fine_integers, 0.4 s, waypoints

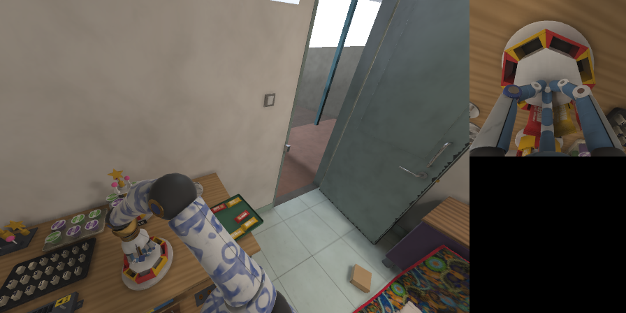R 494 272 69, 0 -1 -100, 29 96 -1, 5, tips 0 -11 146, 9 6 146, -10 4 147. Base. Camera 34 107 771, 72 -42 -56, -50 -87 1
49371,27190,6915,-4669,-31041,110,547,0,-1080,14624,901,601,14557,-970,419,14681,0,0,0

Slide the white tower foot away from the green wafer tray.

49330,27340,7141,-4400,-31072,96,1490,0,1011,13331,-1317,-938,12767,1835,-871,12585,9,5,0
